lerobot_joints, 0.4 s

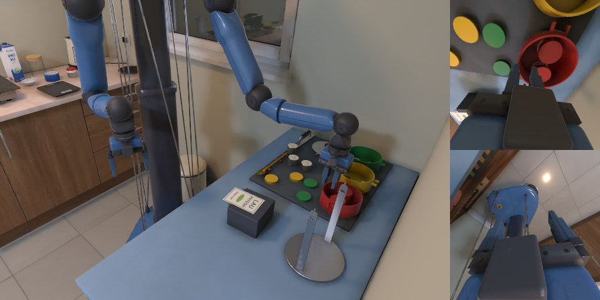R joints -14 -24 134 0 -109 14, 270 -170 119, 0 0 -100, 0 -100 0, 94. L joints 28 27 70 0 -97 89, 535 461 90, 0 0 -100, 89 47 0, 24. Torso joints 773. Base. Camera 1140 -186 716, -78 32 -53, 37 93 3
{"right_j1.pos": -13.5, "right_j2.pos": -24.5, "right_j3.pos": 133.9, "right_j4.pos": 0.0, "right_j5.pos": -109.4, "right_j6.pos": 13.5, "right_grip.pos": 100, "left_j1.pos": 28.4, "left_j2.pos": 26.8, "left_j3.pos": 70.4, "left_j4.pos": 0.1, "left_j5.pos": -97.2, "left_j6.pos": 89.4, "left_grip.pos": 25, "t1.pos": 772.8, "forward.pos": 0.0, "left.pos": 0.0, "turn_left.pos": 0.0}

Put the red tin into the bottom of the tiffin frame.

{"right_j1.pos": -13.5, "right_j2.pos": -24.5, "right_j3.pos": 134.0, "right_j4.pos": 0.0, "right_j5.pos": -109.4, "right_j6.pos": 13.5, "right_grip.pos": 100, "left_j1.pos": 29.2, "left_j2.pos": 24.2, "left_j3.pos": 73.8, "left_j4.pos": 0.0, "left_j5.pos": -98.3, "left_j6.pos": 88.5, "left_grip.pos": 25, "t1.pos": 772.9, "forward.pos": -0.1, "left.pos": -0.1, "turn_left.pos": 0.0}
